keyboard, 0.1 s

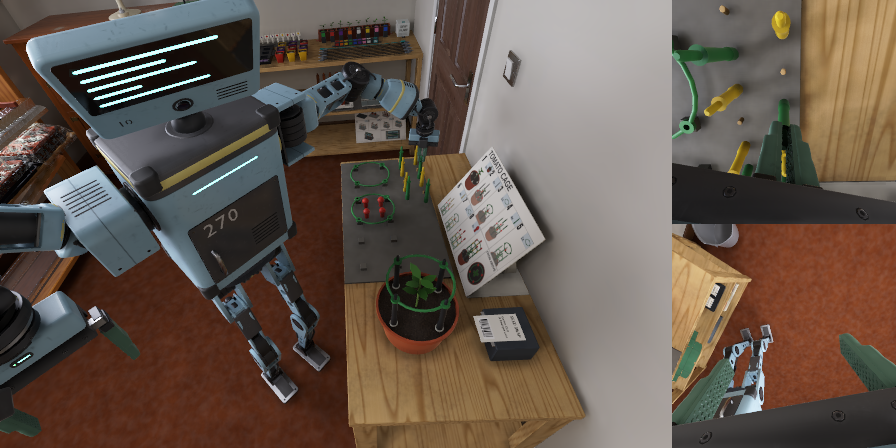R -348 415 153, 2 100 -2, -70 0 -72, 110. L 277 862 1175, -1 100 0, 97 1 -24, 6. Base. Camera 973, -6 72 69, 100 9 0

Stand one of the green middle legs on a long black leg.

L> r11 x6
